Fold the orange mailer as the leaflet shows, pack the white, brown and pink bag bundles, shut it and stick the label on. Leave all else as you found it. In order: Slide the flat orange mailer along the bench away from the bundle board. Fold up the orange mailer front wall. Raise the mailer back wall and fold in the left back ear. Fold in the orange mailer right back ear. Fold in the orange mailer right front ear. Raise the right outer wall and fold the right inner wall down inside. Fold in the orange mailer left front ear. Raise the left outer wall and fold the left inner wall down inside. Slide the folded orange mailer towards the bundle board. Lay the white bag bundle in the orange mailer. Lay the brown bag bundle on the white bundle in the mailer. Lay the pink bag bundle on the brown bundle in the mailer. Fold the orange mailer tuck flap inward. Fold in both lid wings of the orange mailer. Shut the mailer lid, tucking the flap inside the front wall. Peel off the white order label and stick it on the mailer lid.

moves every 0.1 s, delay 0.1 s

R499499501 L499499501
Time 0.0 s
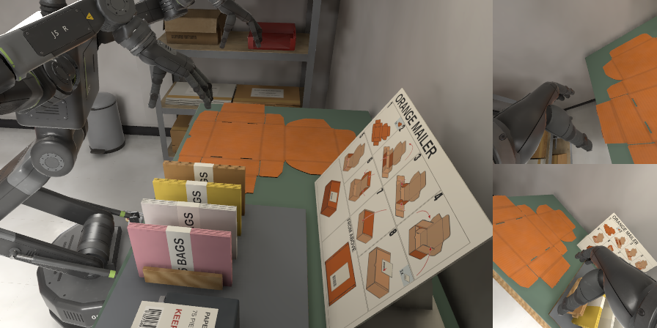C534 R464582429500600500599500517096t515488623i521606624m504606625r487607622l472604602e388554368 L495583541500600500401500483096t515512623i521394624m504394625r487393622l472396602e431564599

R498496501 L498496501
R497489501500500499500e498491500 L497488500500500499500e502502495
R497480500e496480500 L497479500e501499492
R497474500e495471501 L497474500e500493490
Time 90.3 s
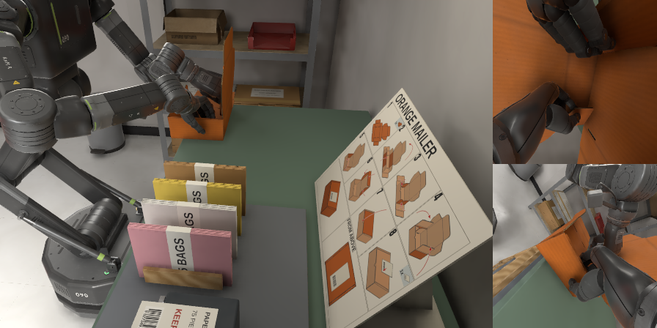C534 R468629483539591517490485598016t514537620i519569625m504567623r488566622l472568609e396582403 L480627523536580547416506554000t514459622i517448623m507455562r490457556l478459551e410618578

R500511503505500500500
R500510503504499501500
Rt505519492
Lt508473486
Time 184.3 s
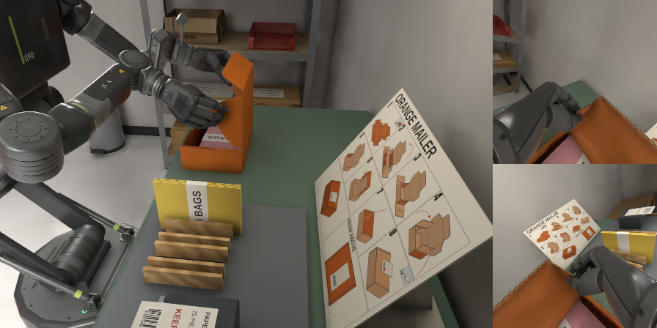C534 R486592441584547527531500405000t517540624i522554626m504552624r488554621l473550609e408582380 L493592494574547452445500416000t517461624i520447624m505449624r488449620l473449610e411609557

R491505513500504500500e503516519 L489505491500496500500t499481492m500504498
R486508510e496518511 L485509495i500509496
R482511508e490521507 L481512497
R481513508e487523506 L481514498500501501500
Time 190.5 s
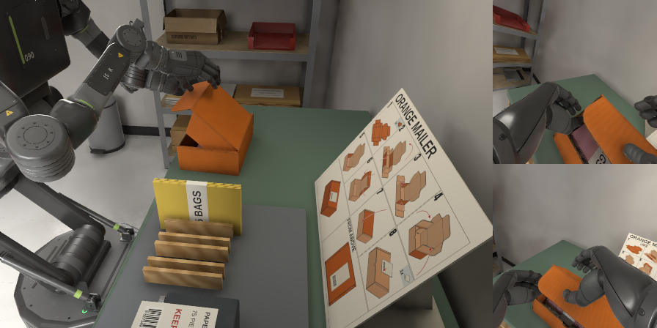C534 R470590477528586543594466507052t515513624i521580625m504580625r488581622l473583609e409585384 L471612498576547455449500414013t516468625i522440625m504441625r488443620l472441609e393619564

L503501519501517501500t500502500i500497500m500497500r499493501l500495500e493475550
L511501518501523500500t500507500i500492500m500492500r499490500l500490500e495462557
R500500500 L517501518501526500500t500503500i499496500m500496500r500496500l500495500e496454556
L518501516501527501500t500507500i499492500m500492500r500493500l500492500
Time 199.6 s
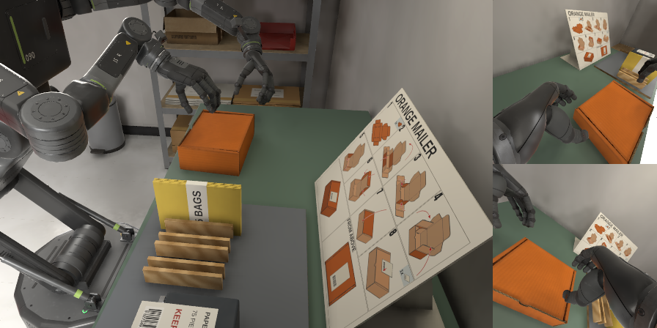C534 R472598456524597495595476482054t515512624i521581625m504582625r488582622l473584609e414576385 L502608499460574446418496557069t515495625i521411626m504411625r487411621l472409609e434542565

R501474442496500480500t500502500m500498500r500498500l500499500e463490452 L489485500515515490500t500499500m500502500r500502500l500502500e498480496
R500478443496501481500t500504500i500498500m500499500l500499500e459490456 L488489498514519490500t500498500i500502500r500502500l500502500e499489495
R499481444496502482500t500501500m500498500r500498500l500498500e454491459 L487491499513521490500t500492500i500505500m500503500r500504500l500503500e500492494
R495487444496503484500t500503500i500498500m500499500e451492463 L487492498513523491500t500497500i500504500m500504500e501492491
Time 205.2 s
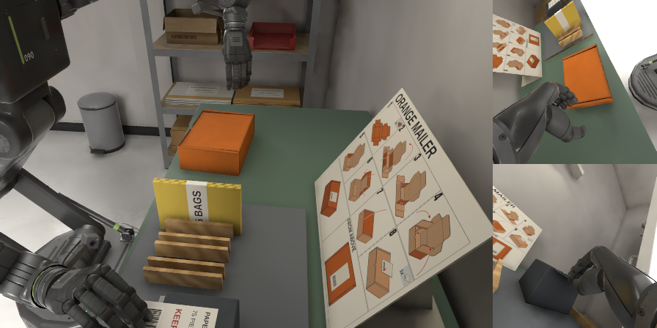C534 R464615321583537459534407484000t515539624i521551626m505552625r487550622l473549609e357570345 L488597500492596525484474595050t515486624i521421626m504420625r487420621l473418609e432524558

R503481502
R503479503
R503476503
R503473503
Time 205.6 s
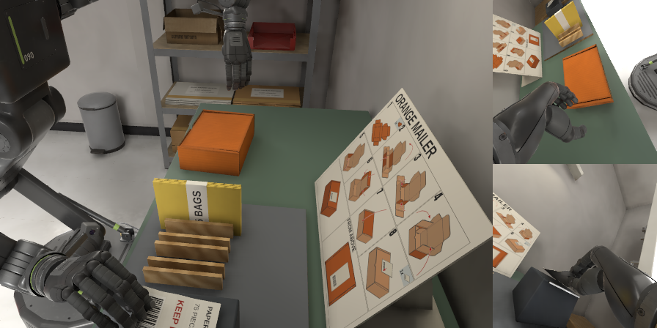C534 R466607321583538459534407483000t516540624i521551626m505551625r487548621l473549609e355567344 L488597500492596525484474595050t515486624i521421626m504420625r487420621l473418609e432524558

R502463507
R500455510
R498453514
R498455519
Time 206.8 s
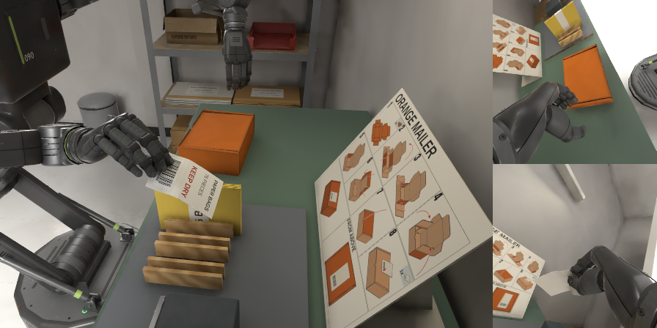C534 R469577361582537456533407482000t516540624i521551626m505551625r487547621l473549609e358563344 L488597500492596525484474595050t515486624i521421626m504420625r487420621l473418609e432524558

R504496562500501500500
R504496560500502500500e546527522
R504497560e548526528
R504499561500501500500e547526534
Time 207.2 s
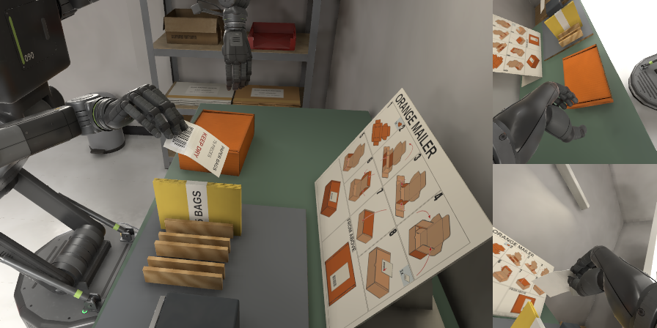C534 R471576391581538454533407481000t516540623i522551625m503551625r488547621l473549609e375575351 L488597500492596525484474595050t515486624i521421626m504420625r487420621l473418609e432524558

R503502560500501500500e545526539
R502506559
R502512558e528538549
R502516558500500499500e515550558
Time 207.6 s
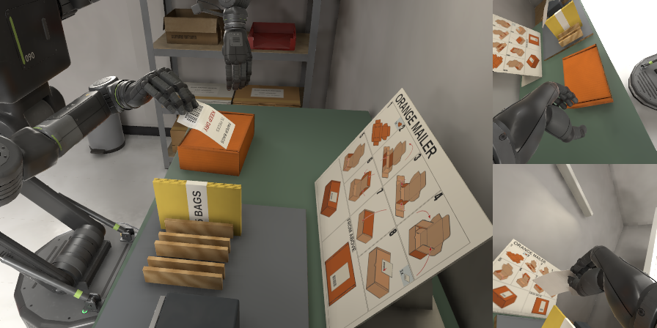C534 R472578417580538453533407481000t516540623i522551625m503551625r488547621l473549609e395586368 L488597500492596525484474595050t515486624i521421626m504420625r487420621l473418609e432524558

R501519555e502553561
R500520556e500542560
R501521556500500500500e499532559
R501521556
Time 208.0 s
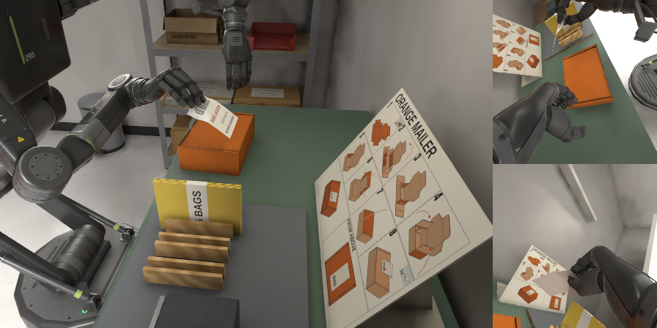C534 R473587441580537453532407481000t516540623i522551625m503551625r488547621l473549609e398607393 L488597501492596525484474595050t515486624i521421626m504420625r487420621l473418609e432524558

R501522555
R501520552
R500511531
R499503511
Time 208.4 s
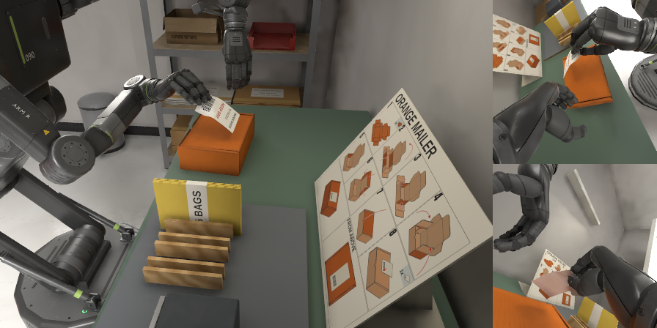C534 R474596464580538452532407481000t516540623i522551625m503551625r488547621l473549609e399613417 L488597501492597525484474595050t515486624i521421626m504420625r487420621l473418609e432524558

hold
hold
hold
hold
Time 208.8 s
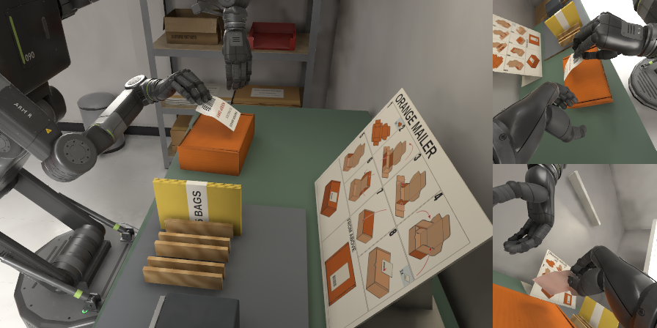C534 R474597465580538453532407481000t516540623i522551625m503551625r488547621l473549609e399614420 L488597501492597525484474595050t515486624i521421626m504420625r487420621l473418609e432524558

R499499498
hold
hold
hold
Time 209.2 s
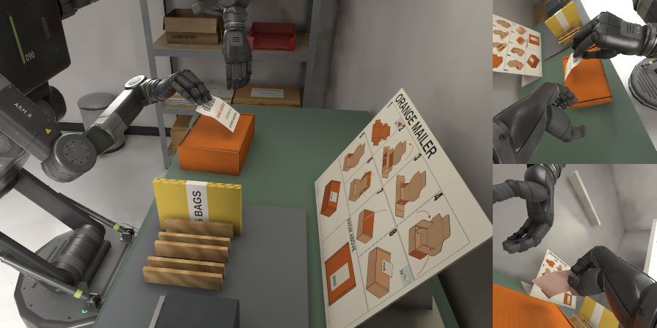C534 R474597465580538453532407481000t516540623i522551625m503551625r488547621l473549609e399614419 L488597501492597525484474595050t515486624i521421626m504420625r487420621l473418609e432524558

R500505500493499501500 L498501494500503500500
R501511500486497503500e502497489 L498504488500505500500
R501514500485497503500e502497487 L497505485500506500500
R501513499488497502500 L497505485500506500500
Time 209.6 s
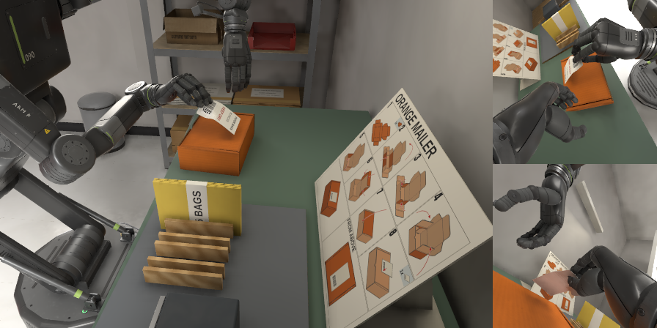C534 R474600465580533450535407494000t516540623i522551625m503551625r488547621l473549609e399613417 L488598498493597525489474596050t515486624i521421626m504420625r487420621l473418609e433525556

R498513500493498503500 L497505486500506499500
R495513501498499504500 L497505486500506499500
R492512502500500504500t501511497m501498499 L497505487500505500500
R492511501501500504500 L498505486500505500500
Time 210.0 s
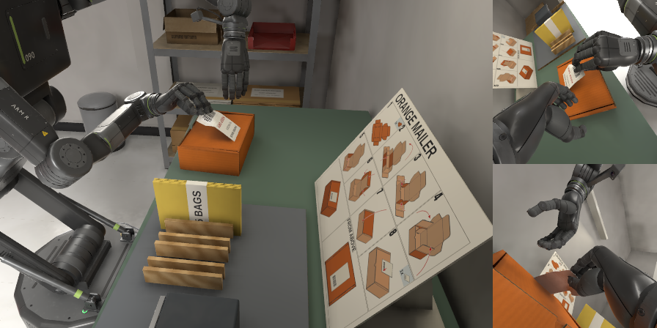C534 R473606465580533449539408503000t516540623i522551625m503551625r488547621l473549609e398614414 L487601492496597526498474597050t515486624i521421626m504420625r487420621l473418609e435527552

R493512500502500505500 L498504486500506500500
R494513500502500506500 L497505486500506500500
R495513501501500505500 L497505486500506500500
R495511501501500505500 L497504487500505500500
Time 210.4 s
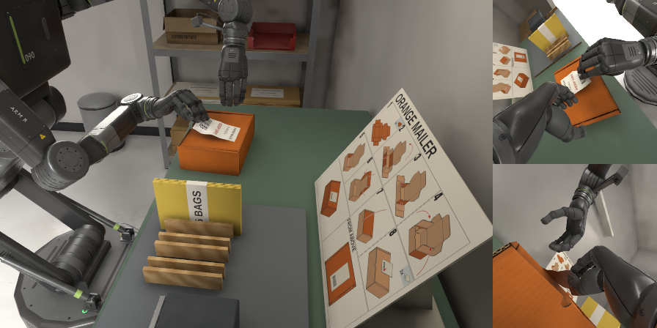C534 R471612466577540450546411501000t516540624i522551626m504551625r488547621l473549609e395616415 L487604486498597526506474596050t515486624i521421626m504420625r487420621l473418609e437530547

R497507500 L498502492500503500500
hold
Rr501497498
L499499500
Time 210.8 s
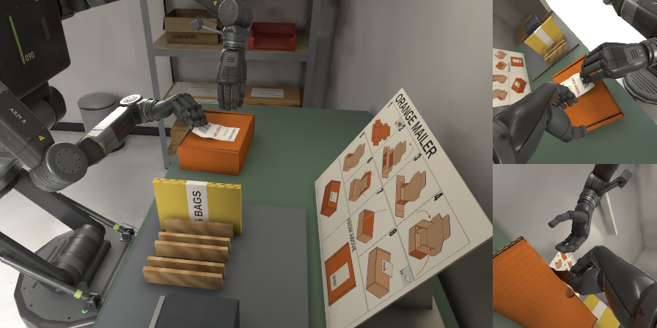C534 R470615466575543450550413501000t516540624i522551626m504551625r488547621l473549609e394617415 L486605483499597526510474596050t515486624i521421626m504420625r487420621l473418609e438532544

hold
Rt500511496i498490496r500499499
L499499499
hold
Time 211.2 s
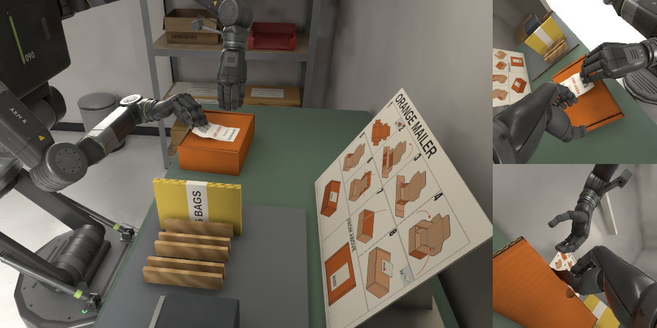C534 R470615466575543450550413501000t516540624i521552626m504551625r488547620l473549609e394617415 L486605483499597526510474596050t515486624i521421626m504420625r487420621l473418609e438532544

hold
hold
L494504486
Re500500500 L489510473e503510486
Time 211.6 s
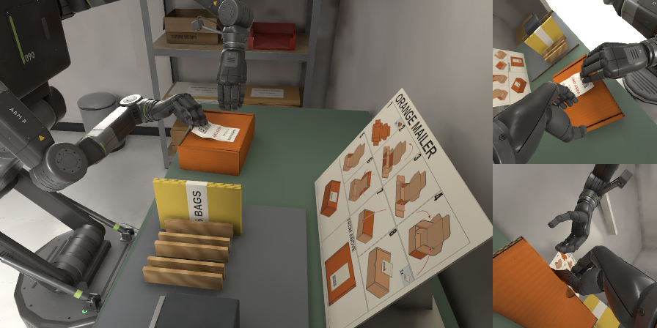C534 R470615466575543450550413501000t516540624i520551626m504551625r488547620l473549609e394617415 L486605483499597526510474596050t515486624i521421626m504420625r487420621l473418609e438532543

L487513469e504514484
L489513474e502511486
L493512484e501505488
Re503499499 L497510493e501505494
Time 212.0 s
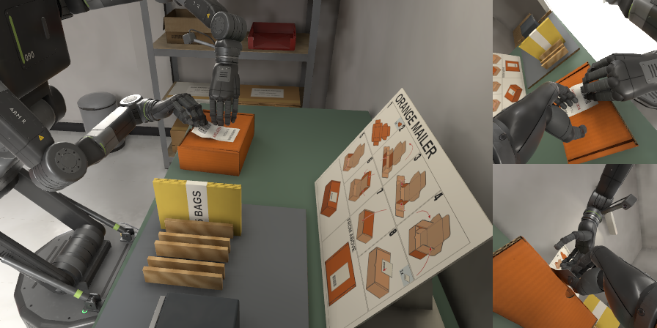C534 R470615466575543450550413501000t516540624i520551626m504551625r488547620l473549609e394617415 L482611471498597526510474596050t515486624i521421626m504420625r487420621l473418609e439536537

L498510498
L499509500
L499512501
Rt500509497i500494498m500499500r500498499 L499511501i500498500
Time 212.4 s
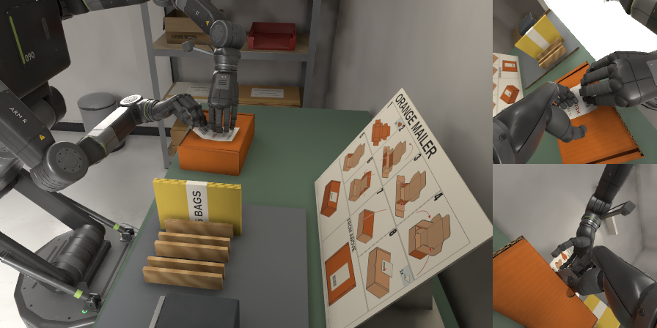C534 R470615466575543450550413501000t516539624i520550625m504551625r488548621l473549609e394617415 L481615469499597525510475596049t515486624i521423625m504421625r487420621l473418609e439539535

R499496500t499504499i500499500m500501500r500499499 L499510502i500496500
R500494500t499501500i500501500r500500499
R500494500t499500500i500502500m500502500l500502500 L500509504502500500500i500493501m500496502
R499495501t499503499i500501500m500499500r501499500l500501500 Li500492501
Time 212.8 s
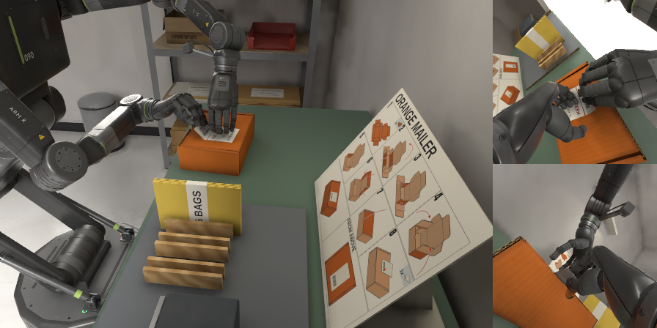C534 R470614466575543450550413501000t517537625i520551625m504551625r487549620l473549609e395617415 L481616469499597524510476597046t515486624i521425624m504423624r487420621l473418609e439540535

R497495501t499503499i500501500m500501500r501500500 Li499491501m499495502
R494495502t498502498i500502500m500502500r500502500l500502500
R490496503t497496498i500511500m500510500r499511500l500509500 Li499490501m499494503
R486496504t496503497i500504500m500504500r499507501l499506500 Li499489501
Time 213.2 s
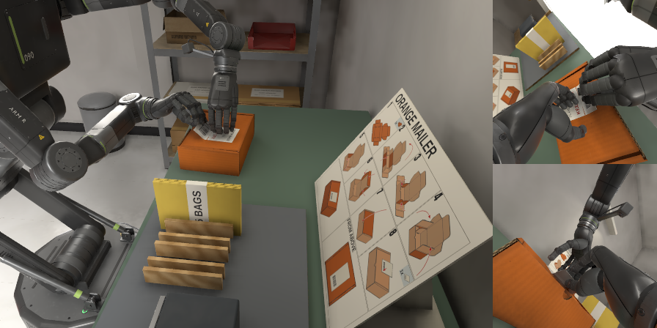C534 R469614466575543450550413501006t519532626i520553625m504553625r488550620l473551609e394617415 L481616469499597524510476597047t515486624i521425625m504423624r487420621l473418609e439540536

R483495505t494501497i500507500m500507500r500509501l500510500 Li499488501m499493503
R483494505t493502497 Li499488501m499492503
R482494505t492498497i501507500m500507500r500508500l499510500 Li499488501m499491503
R482495506l500507500 Li499488501m499490503
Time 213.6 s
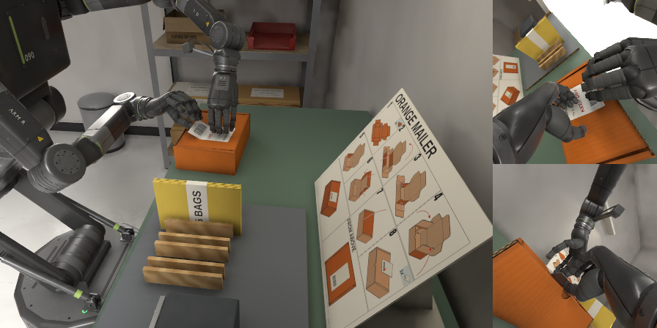C534 R465613467575542450549413501020t519526624i520561625m504561625r488561621l473562609e393618415 L481615469499597524511477597048t515486624i521423625m504424625r487420621l473418609e439540536

Rt491501498l500504500
R492496504i500501500 Li499489501m499490503
Rt492503498
Rt493504498 Lm499490502
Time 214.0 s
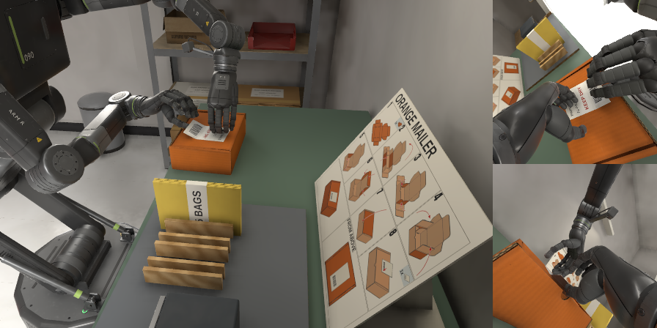C534 R462613467576542450549413501026t516524624i521565625m504565625r487566621l473568609e392619415 L481615469499597523510477597050t515486624i521420626m504422626r487420621l473418609e439539536

Rt498503500 Li499491500
Rt504502502 L500513502
Rt505501502 L500515501i499493499
R498501499
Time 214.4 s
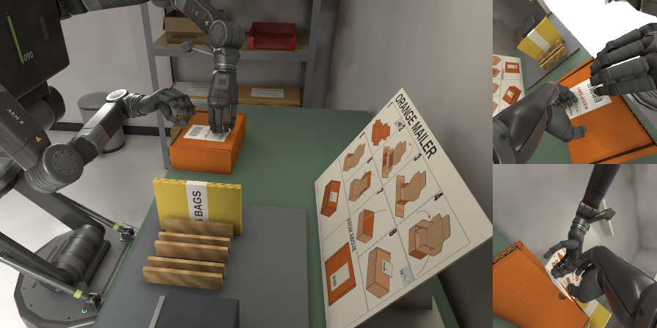C534 R460612468576542450549413501023t512528624i521565625m504565625r487566621l473568609e391619416 L481615469499597523510477597051t515486624i521419626m504421626r487420621l473418609e439540536

R495501500
R494500500 Li499493500
R493500501 Lm500490502
R493500501e490506503 Li499493501
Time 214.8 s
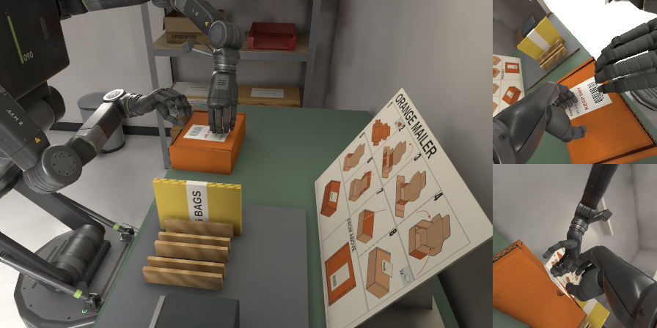C534 R458612469576542450549413501022t515528624i521565625m504565625r487566621l473568609e390619416 L481615469500597523510477597050t515486624i521420625m504422625r487420621l473418609e439540536

R494500501e488507503 Lm500489502
R497500500e493504502
hold
Lm501489502
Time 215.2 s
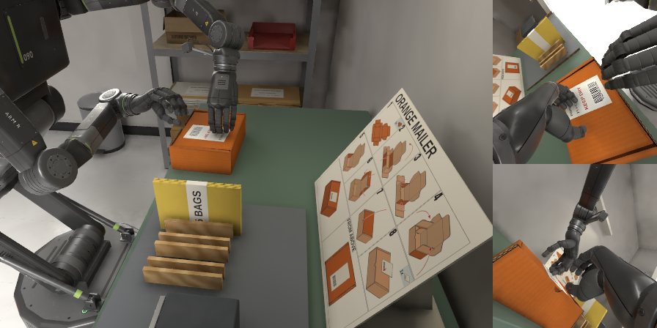C534 R455612469576542450549413501022t515528624i521565625m504565625r487566621l473568609e387622417 L481615469499597523510477597050t515486624i521420625m504421625r487420621l473418609e439540536

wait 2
Li499494500
R502501499
R503502499
Li499494501
R503500499
R502500499 Lm500488503
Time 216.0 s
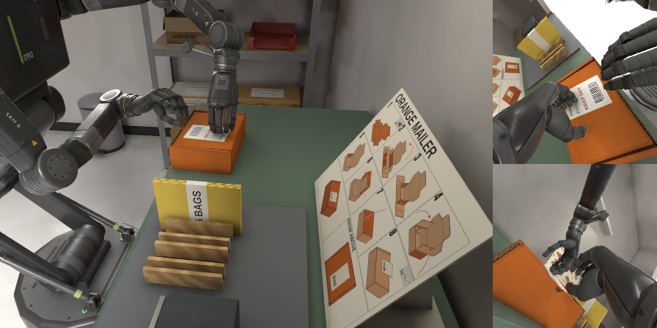C534 R455612469576542450549413501022t515528624i521565625m504565625r487566621l473568609e387622417 L481615469500597523510477597050t515486624i521420625m504421625r487420621l473418609e439540536

Li499495501
R500499497t500496500i500504500m500504500r500504500l500504500
R493493491501500501500
R488487481503500503500 L500512503
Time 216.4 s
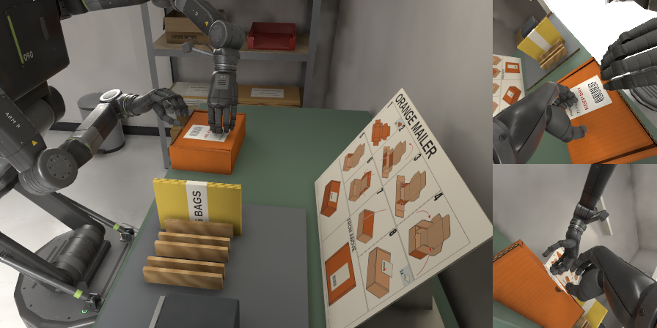C534 R456612469576542450549413501022t515528624i521565625m504565625r487566621l473568609e387622416 L481615469500597523510477597050t515486624i521420626m504421625r487420621l473418609e439540536

R493481466508500508500t500494500i500506500m500506500r500506500l500506500 L500505503
R501477453513500512500t501497500i500503500m500503500r500503500l500503500e485502472 L499497502
R504475448515500513500t500493500i500507500m500507500r500507500l500507500 L496492501i499498500
R503474447515500514500t500497500i500502500m500502500r500503500l500503500 L491488501i500503499m500493501
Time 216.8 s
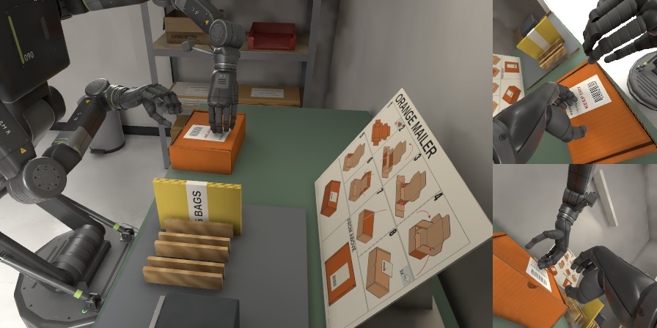C534 R453605456570556456559420491036t515521624i521572625m504572625r487573621l473575609e382622407 L481614470499597524510476597054t515486624i520416626m504417627r487420621l473418609e439539536

R503473448514500514500t500493500i500507500m500507500r500507500l500507500 L481491503i501505499m500503499
R502474449514500513500t500497500i500502500m500502500r500502500l500502500e504487473 L472496504501499500500m500509498
R503475450514500513500t500493500i500507500m500507500r500507500l500506500e506485473 L469499505500498500500m500509498
R503477453513500512500t500489500i500511500m500511500r500510500l500507500e507485478 L471499504
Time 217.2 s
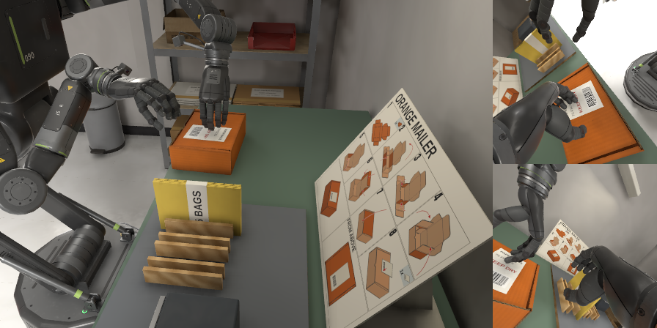C534 R454595433556578471574438475048t515515624i521578625m504578625r487579621l473581610e381619395 L474611470499596526509474596054t515486624i521420625m504415627r487420621l473418609e438533540

R501486473508500507500r500510500l500507499 L478502503500499500500
L484505503m500501500
Rl500503499 L491507502
L497509501
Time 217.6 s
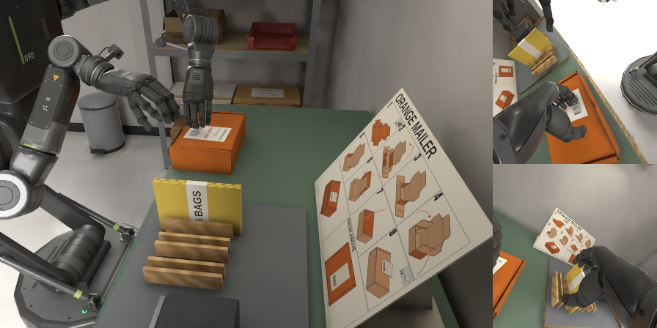C534 R455589420547587482581450468069t515505624i521589625m504589625r487589621l473587610e383615389 L464613471499597526508474596051t515486624i521420625m504420625r487420621l473418609e436528544

L499510501
L499509500
L499507501
hold
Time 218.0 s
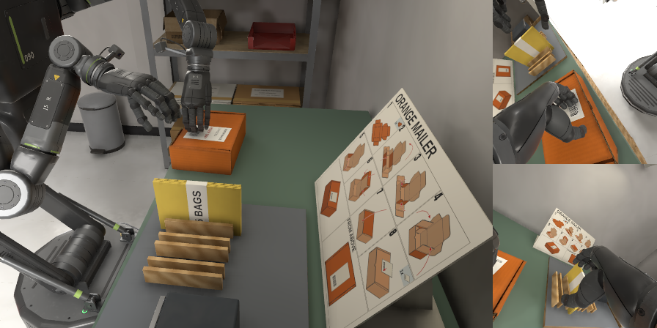C534 R455589421547586482581450468070t515504624i521589625m504589625r487590621l473592608e383615389 L464616471499597525508475596048t515486624i521422625m504423625r487420621l473418609e437530544

Lm500496501
Li500497501
Lm500495501
Li500496501
Lm500495501
Lm500494501
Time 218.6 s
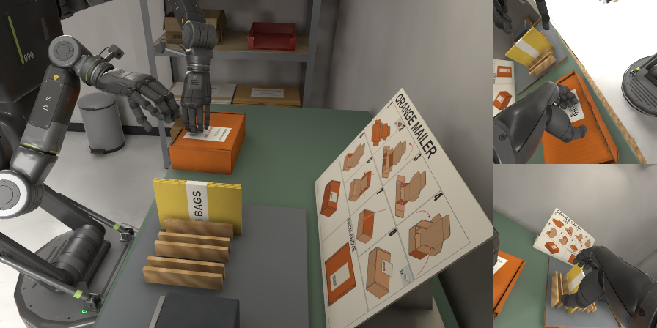C534 R454589421547586482581450468070t515504624i521589625m504589625r487590621l473592608e383615389 L464616471499597524507476597048t515486624i521423625m504422625r487420621l473418609e437530544

R499499501 Li500495500
R499498502 Lm499494502
Li500495501
Li500495501
R500500500 Li500494501m500494502
Lm500493502
